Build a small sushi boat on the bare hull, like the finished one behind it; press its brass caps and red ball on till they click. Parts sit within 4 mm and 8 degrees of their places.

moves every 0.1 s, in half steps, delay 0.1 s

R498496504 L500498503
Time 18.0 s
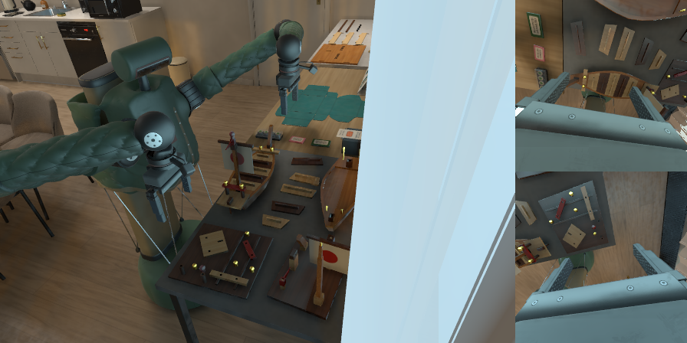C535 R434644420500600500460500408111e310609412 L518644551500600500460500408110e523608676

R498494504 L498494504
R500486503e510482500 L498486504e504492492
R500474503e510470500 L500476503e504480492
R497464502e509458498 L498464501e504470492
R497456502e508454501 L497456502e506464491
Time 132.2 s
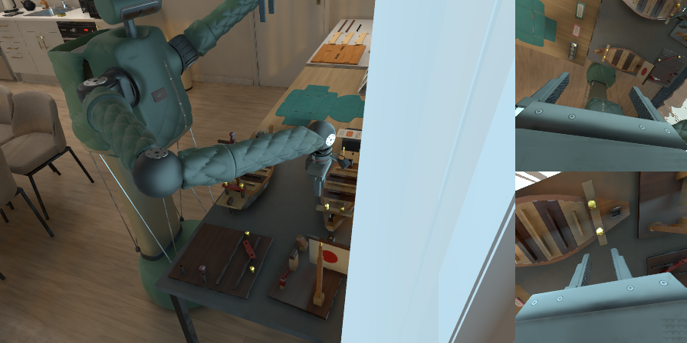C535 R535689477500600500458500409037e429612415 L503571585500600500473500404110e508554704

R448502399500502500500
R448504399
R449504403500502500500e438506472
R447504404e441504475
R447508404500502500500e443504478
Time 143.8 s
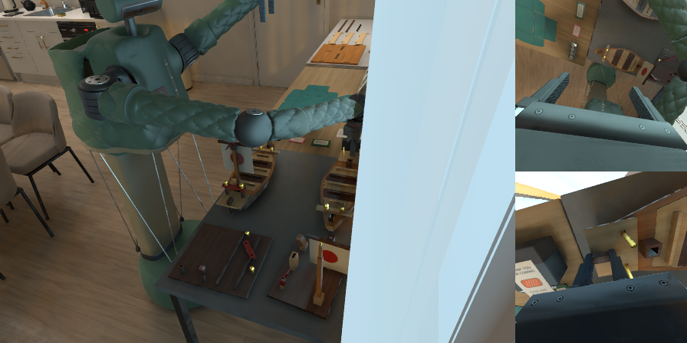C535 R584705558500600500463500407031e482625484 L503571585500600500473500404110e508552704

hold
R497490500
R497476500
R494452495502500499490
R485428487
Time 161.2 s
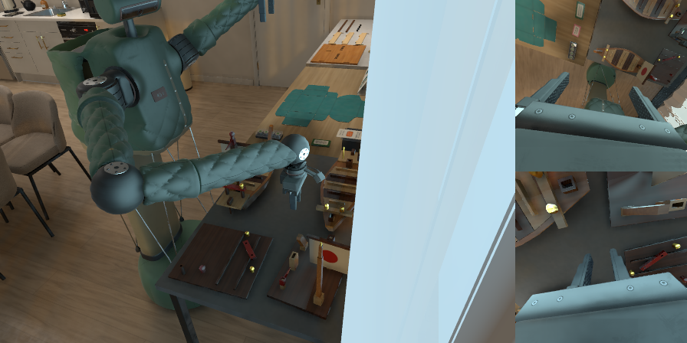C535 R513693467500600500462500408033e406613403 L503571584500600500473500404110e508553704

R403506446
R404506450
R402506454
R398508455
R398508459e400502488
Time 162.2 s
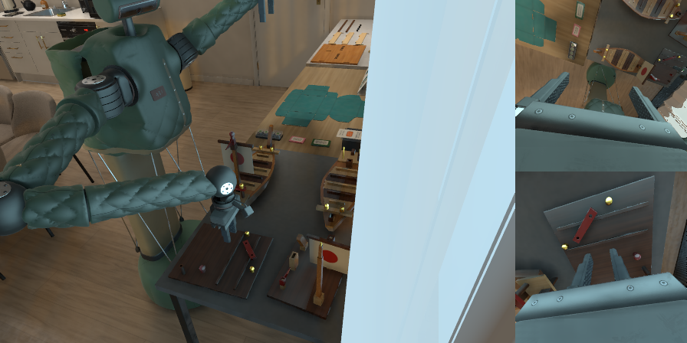C535 R459698441500600500462500408033e346613394 L503571584500600500473500404110e508553704

R395508464
R399508466
R403512466
R418518472
R436522478
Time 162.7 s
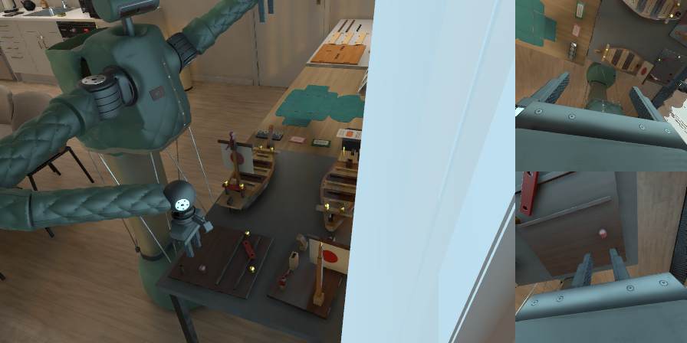C535 R432701431500600500462500408033e314613400 L502571584500600500473500404110e508553704

R460520487
R482516496
R496508501
hold
hold
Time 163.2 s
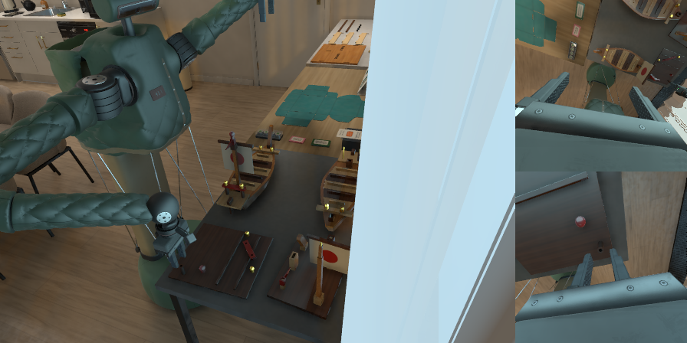C535 R422707428500600500462500408033e305613403 L503571584500600500473500404110e508553704

hold
hold
hold
hold
hold
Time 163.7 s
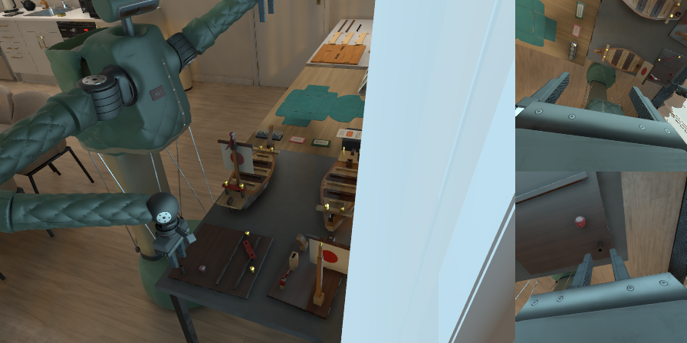C535 R422707428500600500462500408033e304613403 L503571584500600500473500404110e508553704

hold
R500498503
R499498506
R499496506
R501496504
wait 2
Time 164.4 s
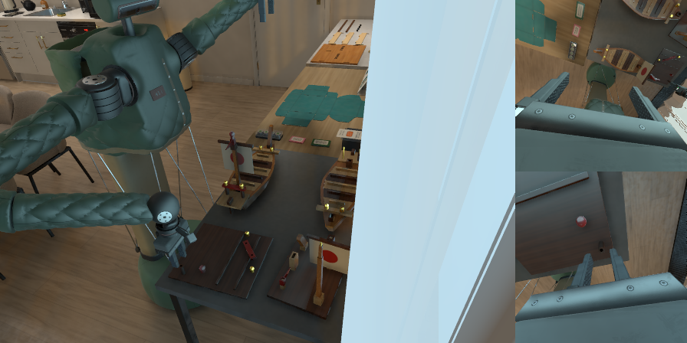C535 R422707428500600500462500408033e305613403 L503571584500600500473500404110e508553704

R498508501e508514497
R498522501
R498532501500498500500
R501534502
R500530503
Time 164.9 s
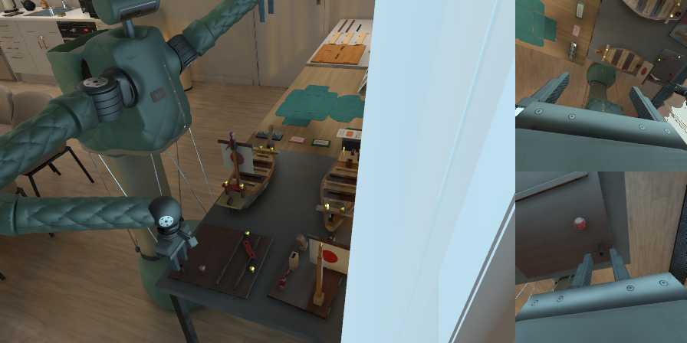C535 R422711428500600500462500407033e306615403 L503571584500600500473500404110e508554704

R498520501
R498508501
hold
hold
R498496504499500498468
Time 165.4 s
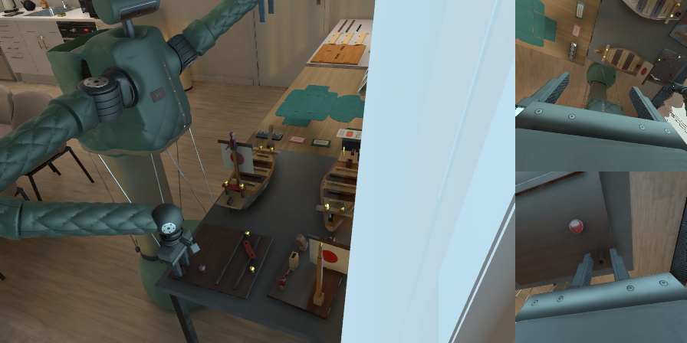C535 R423717428500600500463500407033e308616402 L503571584500600500473500404110e508554704

hold
R498496501500500500500
hold
hold
hold
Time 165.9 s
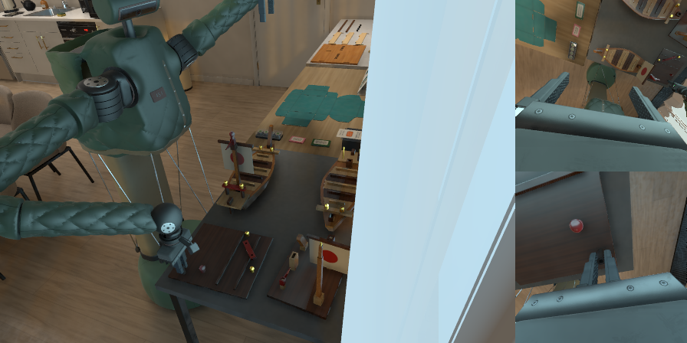C535 R422717428500600500463500407013e308616402 L503571584500600500473500404110e508554704

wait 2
R500484503
R504470505
R524456515
R548448524
R573454533
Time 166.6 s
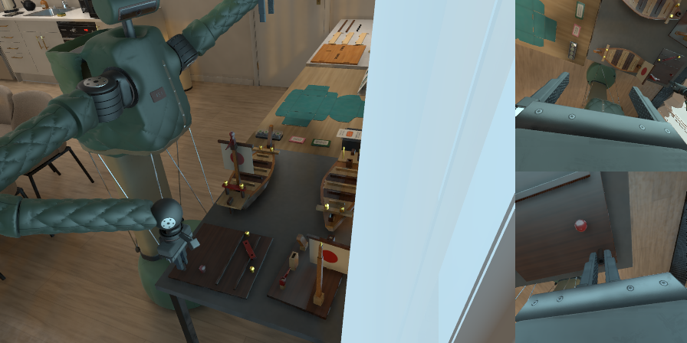C535 R425711429500600500463500407013e308615402 L502571584500600500473500404110e508554704

R587466542
R596474547e621506471
R597478545e625500476
R597480544
R595482546
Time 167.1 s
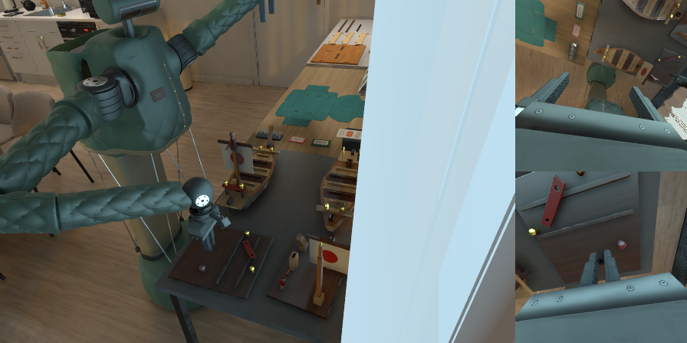C535 R448703439500600500463500407013e334616395 L503571584500600500473500404110e508554704

R594482547
R595482546
R595482546
R596482550e623496509
R592482551
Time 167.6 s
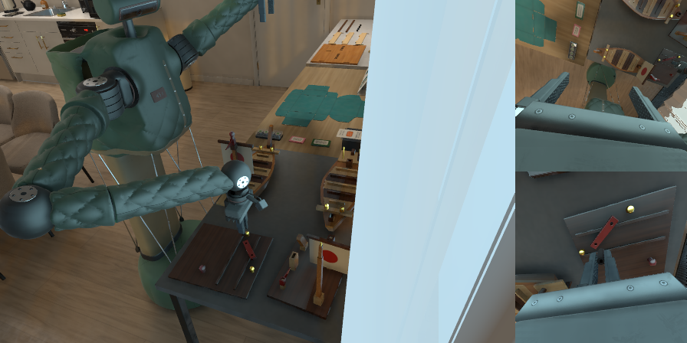C535 R474699451500600500463500407013e365617394 L503571584500600500473500404110e508553704

R591480554
R589482558
R587482562
R586482563
R582482565e612498541
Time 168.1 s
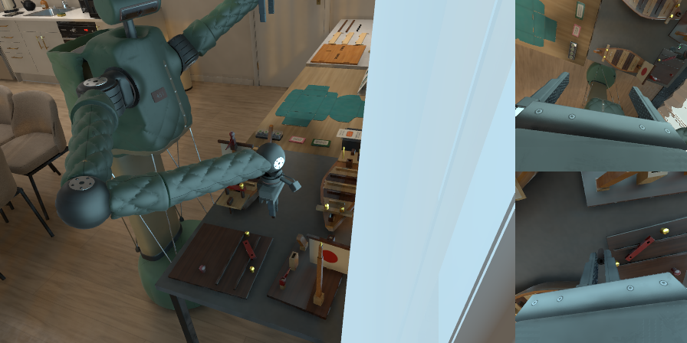C535 R499695465500600500463500407013e394617399 L503571584500600500473500404110e508554704

R579482568
R578480569
R575482571
R573482575
R571482579e596502560
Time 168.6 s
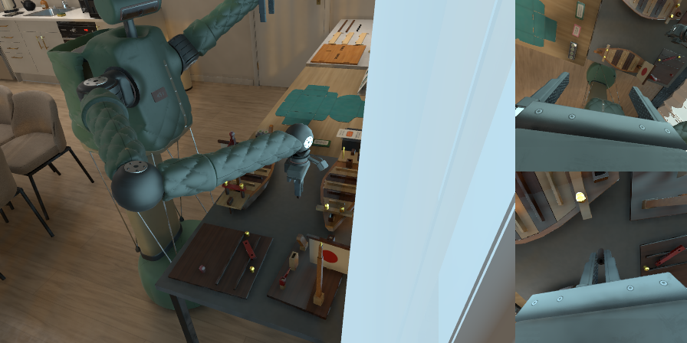C535 R522691484500600500462500407013e420616410 L503571584500600500473500404110e508553704

R565484579e589498561
R562482581e587500565
R561484584e585504569
R560480582
R558482586
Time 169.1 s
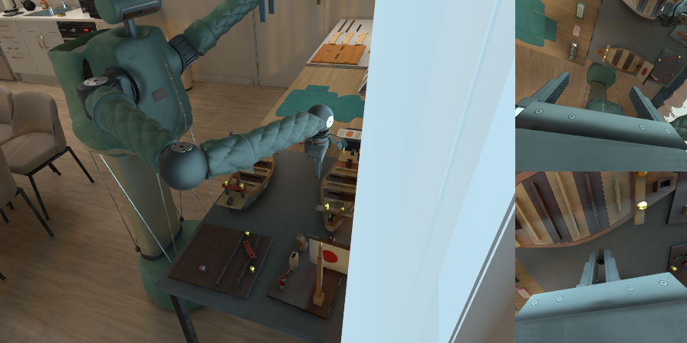C535 R540687506500600500463500407013e444614426 L503571585500600500473500404110e508553704

R557482585
R556482583
R558482586
R558484586
R556486583500500497500
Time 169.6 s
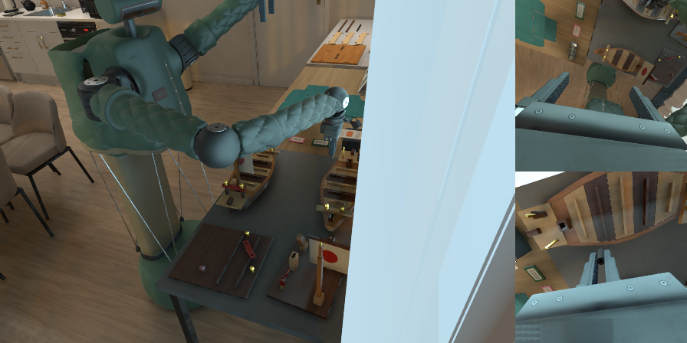C535 R557683530500600500463500407013e463614446 L503571585500600500473500404110e508553704

R553488583
R546496570
R536506553
R520512533
R508512514
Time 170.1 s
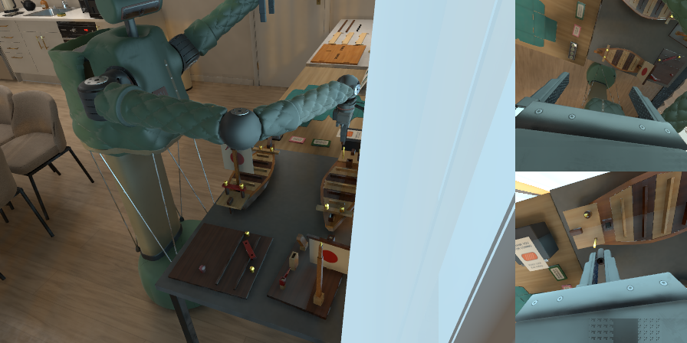C535 R571682550500600500462500407013e475615467 L503571585500600500473500404110e508553704

R500506503
hold
R496498498
hold
hold
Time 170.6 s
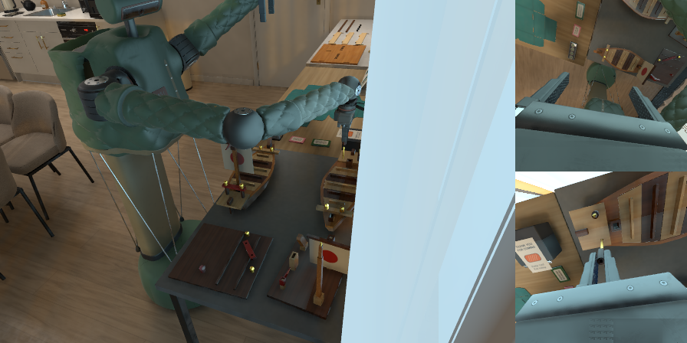C535 R572684552501600500463500407013e476616469 L503571584500600500473500404110e508553704

hold
R496496498
R495496496
hold
hold
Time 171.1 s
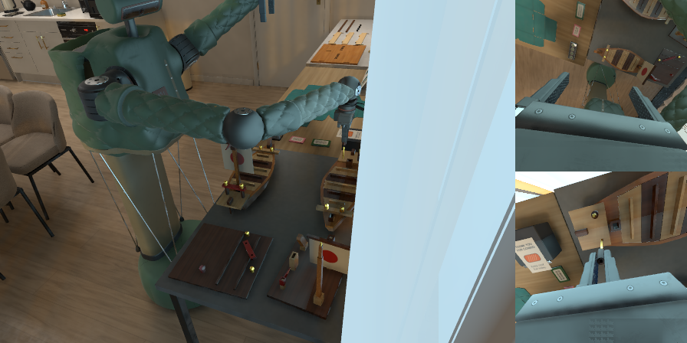C535 R572685552501600500463500407013e476616468 L503571585500600500473500404110e508553704

hold
hold
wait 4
R498504497
R498512497498500501500
R496514498
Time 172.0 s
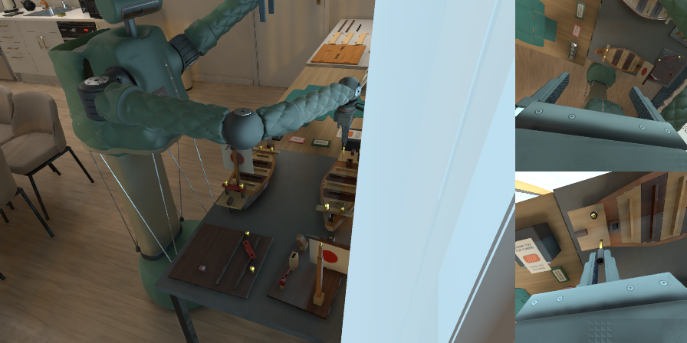C535 R572686551501600500463500407013e476616468 L503571585500600500473500404110e508553704

R497512500
R497514500
R497520500
R496528498
R496536498
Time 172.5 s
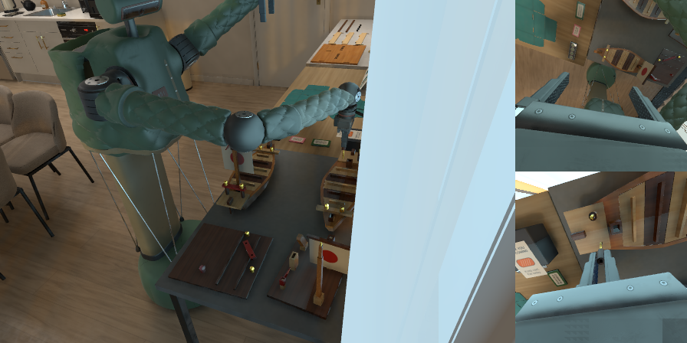C535 R572691551500600499463499407013e477619469 L503571585500600500473500404110e508553704

R497540500
R497538500
R497526500
R497514500
hold
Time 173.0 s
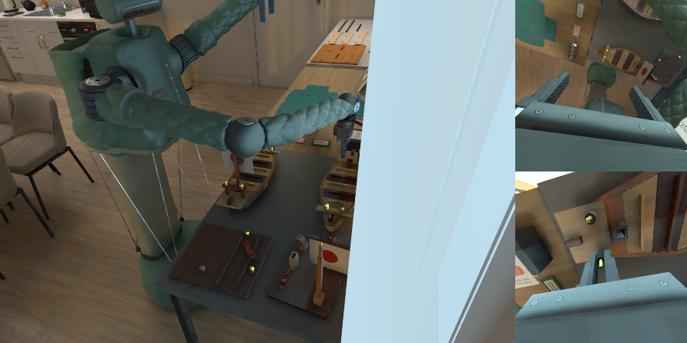C535 R572701551500600499463499407013e477624470 L503571585500600500473500404110e508553704

hold
hold
hold
R496498498500500500513
hold
hold
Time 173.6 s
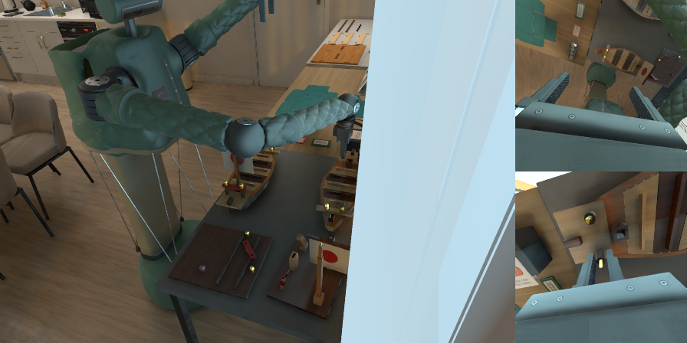C535 R572701551500600499463499407026e477625470 L503571585500600500473500404110e508553704

hold
R499488498
R499476498
R497456500500500500510
R496438498
R483436485502502499500
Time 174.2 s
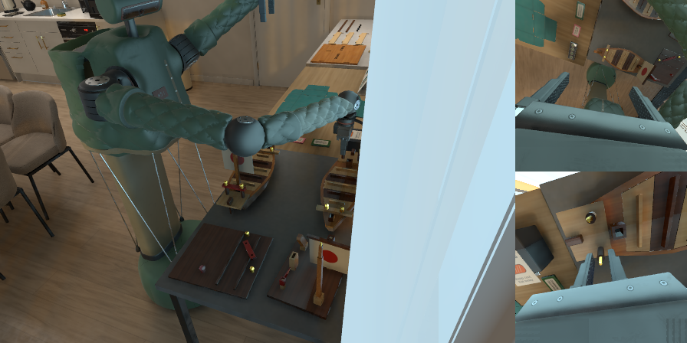C535 R572697551500600499463499407032e477622470 L503571585500600500473500404110e508553704

R464450462502504499500e481478462
R447470440500508500500e468484441 Le506508498
R434488427499514498500
R424508420500516497500
R425508419500518497500
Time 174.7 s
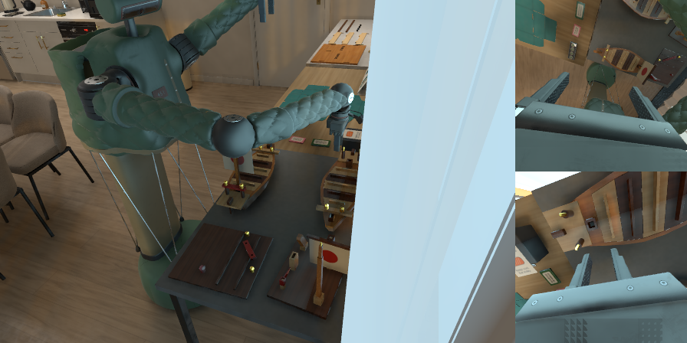C535 R562687540501600499457500410036e468616455 L503571585500600500473500404110e508553704

R427514420499518498500
R427514420499520498500
R427514420500520497500
R425514419500520497500
R424516417500520497500
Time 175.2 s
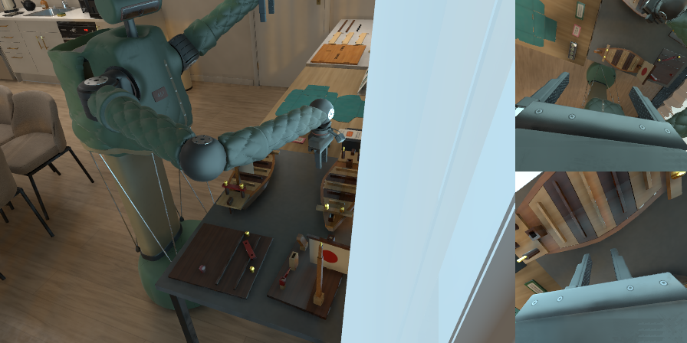C535 R543691518504600499442501419036e450617432 L503571585500600500473500404110e507553704

R425516419499520496500e428506442
R425516419498520497500
R427512420500520497500
R427514420500520497500
R427514417500520497500
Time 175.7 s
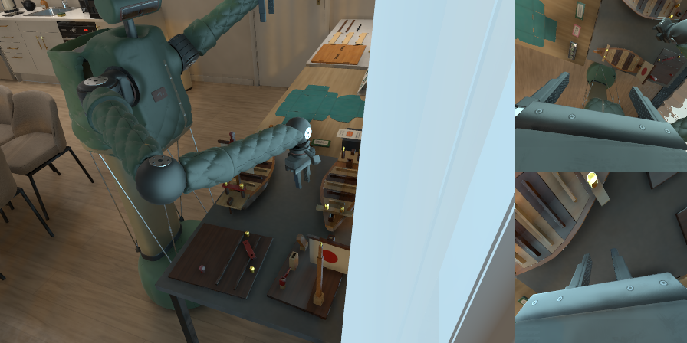C535 R523696496507600497428504431036e427618414 L503571585500600500473500404110e507553704

R427514420499520498500
R425516419499520498500e411504459
R427516420500520497500e409500463
R428514419499520496500
R425514419499520496500
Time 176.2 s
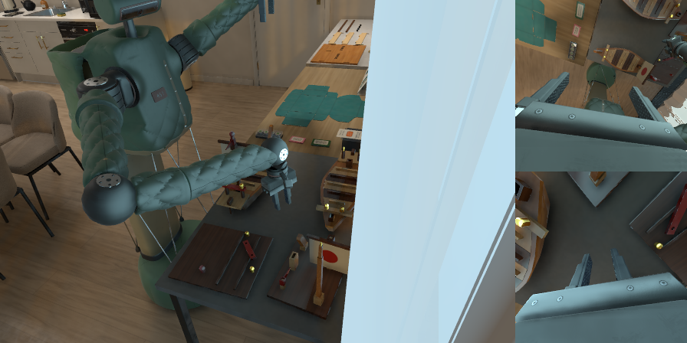C535 R503700474510599495416506446036e400619401 L503571584500600500473500404110e507553704

R426516423499518498500
R429516423499518498500
R430518425499516498500
R438522432499512498500e422502489
R448526444499510498500e437502493
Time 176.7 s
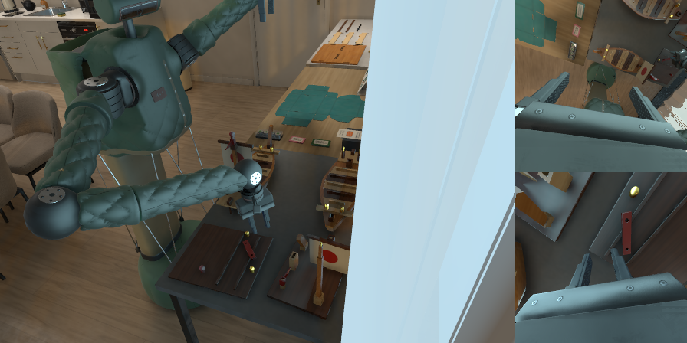C535 R484705453512599493408508461036e372620395 L503571584500600500473500404110e508553704

R465524464499506498500e469504499
R481522482
R494512495
hold
R498498501
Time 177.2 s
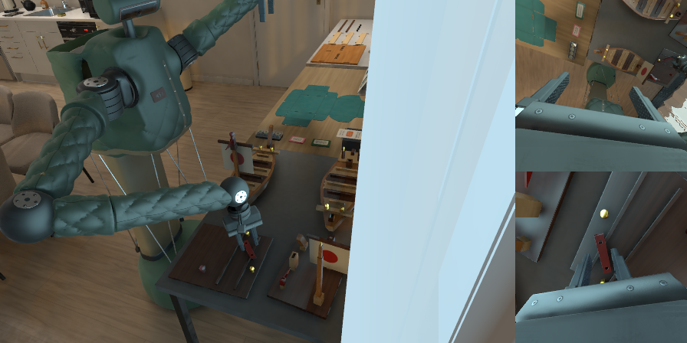C535 R476712443512599492407509466036e361621394 L503571584500600500473500404110e508553704

hold
hold
hold
hold
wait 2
R501496504
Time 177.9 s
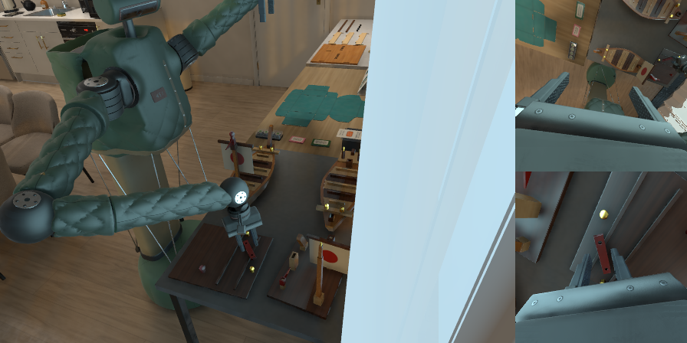C535 R476712443512599492407509466036e361621394 L503571584500600500473500404110e508553704

R502496506
hold
hold
R498504504
R498514504
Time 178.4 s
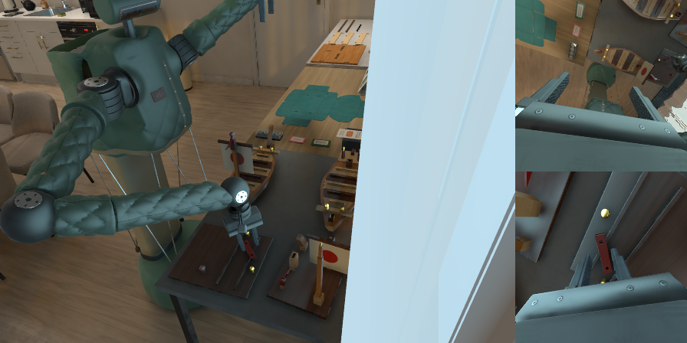C535 R476712444512599492407509466036e361621394 L503571584500600500473500404110e508553704

R498522504500502500500
R498526504
R500522503
R500512500
R498504501
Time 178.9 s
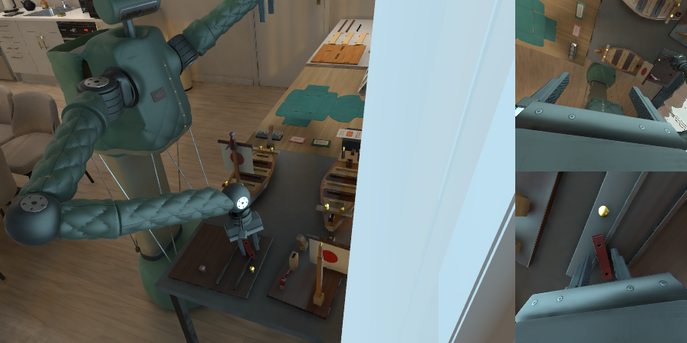C535 R476718444512599492406509466036e363623394 L503571584500600500473500404110e508553704

hold
R498496504502500499464
hold
hold
hold
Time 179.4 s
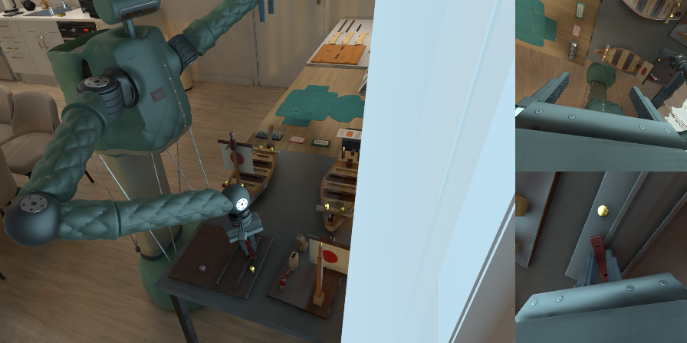C535 R476719444513599493406509467018e362624394 L503571584500600500473500404110e508553704

hold
hold
R501484504
R506468508
R526454528498496501500
R548448549498492501500
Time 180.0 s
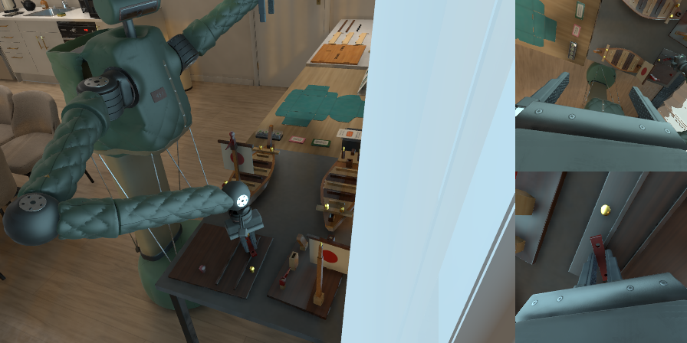C535 R477715445513599493406509466017e362623394 L503571584500600500473500404110e508553704

R564454567500488503500e596492510
R571464574500484503500e612494518
R578470579500482503500e618498523
R578474579501482502500e617496529
R576476580501482502500
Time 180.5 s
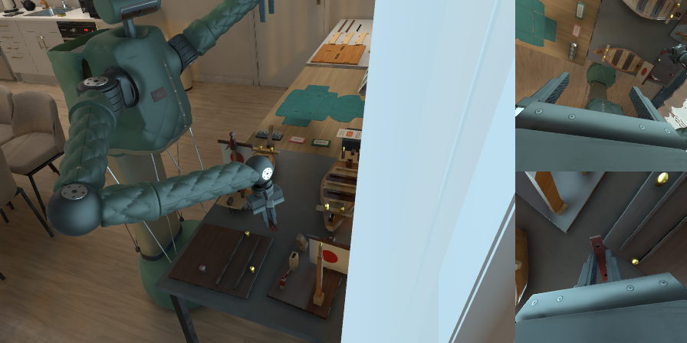C535 R496705463511599494412507454017e385621397 L503571584500600500473500404110e508553704

R574476577501480502500
R574478577501480504500
R577478577501480504500
R577478577501480502500
R574478577501482502500e598494553
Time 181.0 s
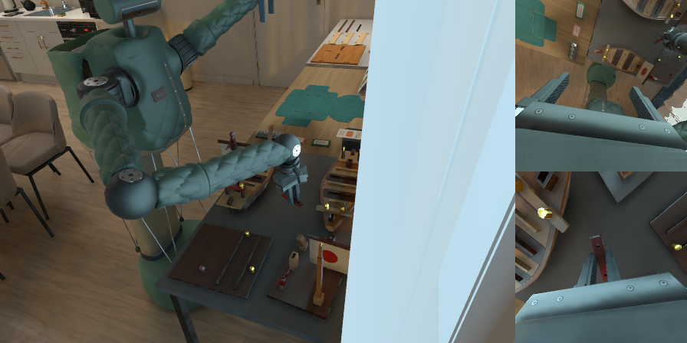C535 R517700484508600497421504438017e414620407 L503571584500600500473500404110e507553704

R574476577500482503500
R574476577500480503500
R573478575501480502500
R577476577501480502500
R574476574500480503500
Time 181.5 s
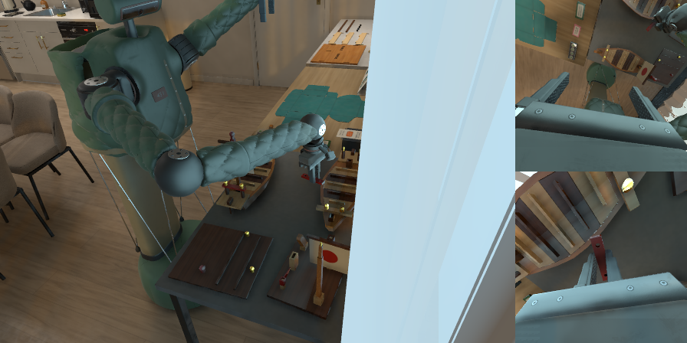C535 R538695505506600498434502425017e439618422 L503571585500600500473500404110e507553704

R574476574501480502500
R575478576502480503500
R574478574501480504500
R575476576500480503500
R574476574500480500500
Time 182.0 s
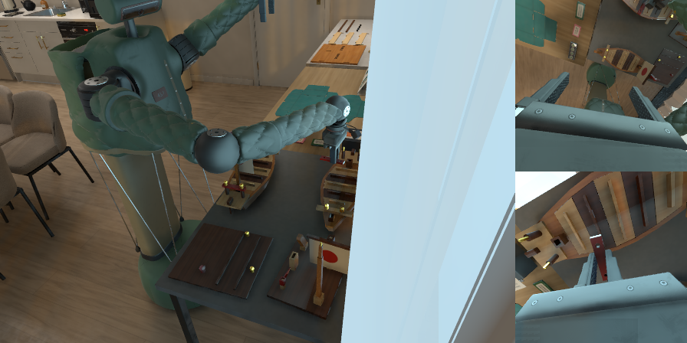C535 R559689526501600500449500414017e460617443 L503571585500600500473500404110e507553704

R574480577501482502500
R570484572501486502500
R560492562500490500500
R549502551500492500500
R529510528
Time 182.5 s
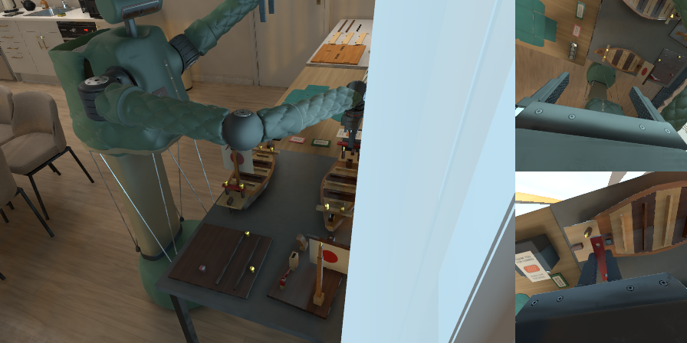C535 R579686545499600500461500408017e476617468 L503571585500600500473500404110e507553704

R511512512
R501506502
hold
hold
hold
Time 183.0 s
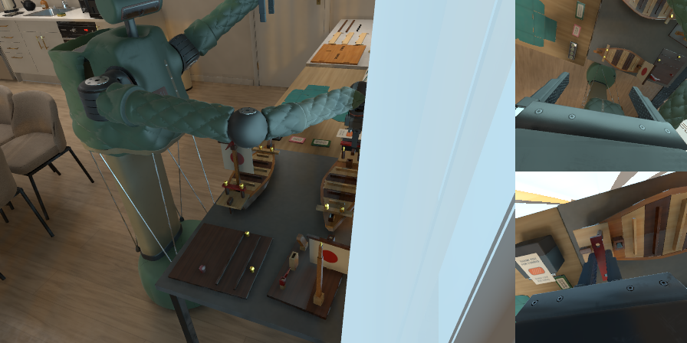C535 R582689548499600500462500407017e479619474 L503571584500600500473500404110e508552703

hold
hold
R496496495
R495496494
hold
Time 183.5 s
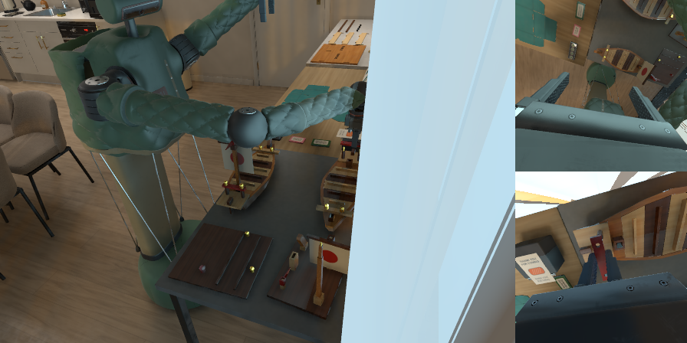C535 R582689548499600500462500407017e479619474 L503571585500600500473500404110e507553704

hold
hold
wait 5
R496504498
R496512498
R497514500
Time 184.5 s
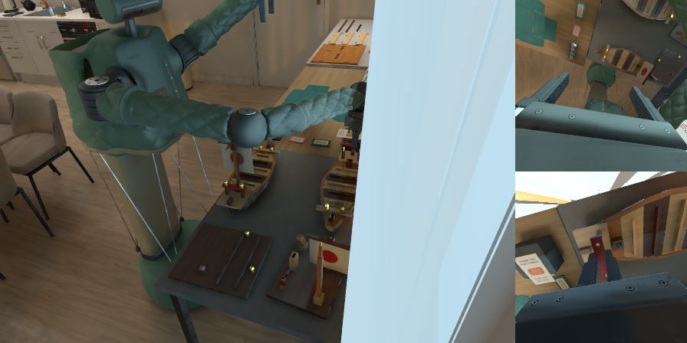C535 R581689547499600500462500407017e479619474 L503571585500600500473500404110e507553704

R497512500
R497516500
R497520500
R497518500
R496510498
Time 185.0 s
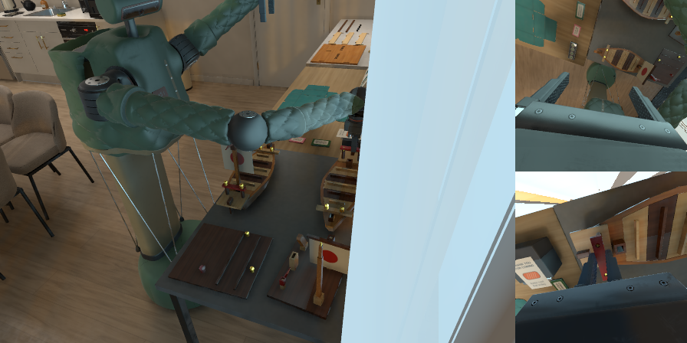C535 R581695548499600500462500407017e479622474 L503571585500600500473500404110e507553704

R496504498
hold
R497498500499500498500
hold
R497498500500500497513
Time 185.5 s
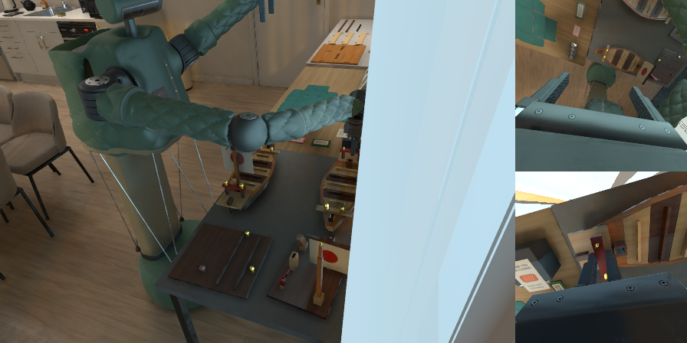C535 R581696547499600500462500407017e479623475 L503571585500600500473500404110e507553704

hold
hold
R497496500500500500500
R497492500
R497482500
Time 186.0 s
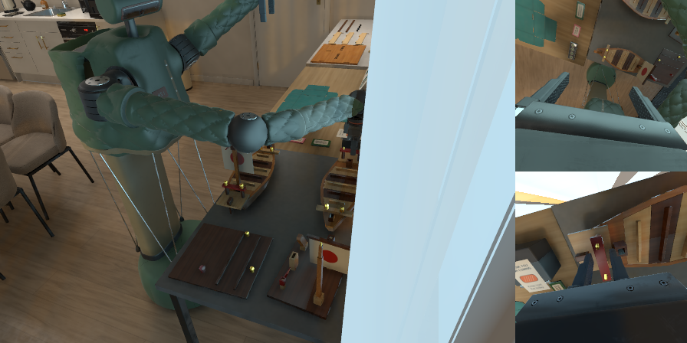C535 R581697548500600500462500408030e479623474 L503571585500600500473500404110e507553704

R495468496500500500503
R489456488
R477450477
R456464453e478484454
R439478430e464488429 Le508510497
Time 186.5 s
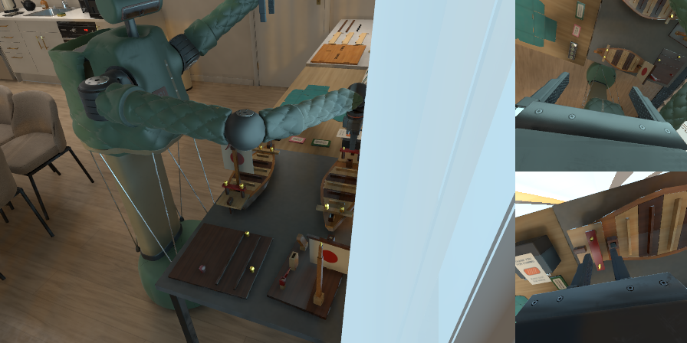C535 R578688544500600500462500407033e477618470 L503571585500600500473500404110e508553704

R431494419
R427508417
R428508419
R429512421
R427514417
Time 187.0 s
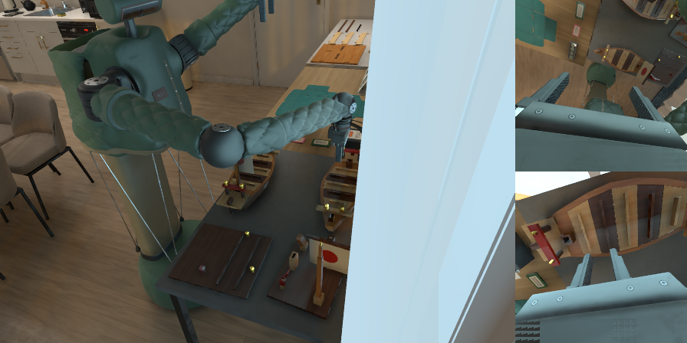C535 R560688523501600500462500407033e463616447 L503571584500600500473500404110e507553704

R427514420
R428512419
R428512419
R427512417e434504442
R428514419
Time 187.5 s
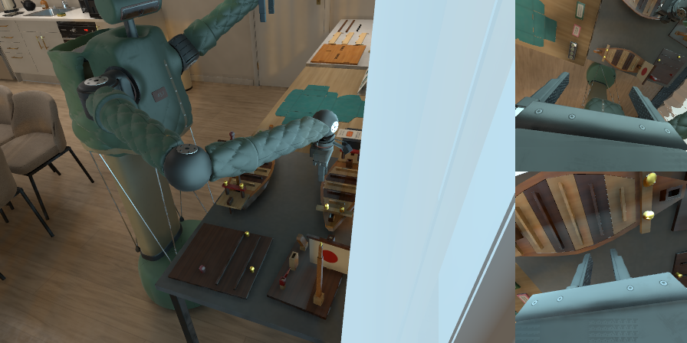C535 R541693501500600500462500408033e444617426 L503571584500600500473500404110e507553704

R428512419
R428512419
R427512417
R429512421
R430514418e423504461
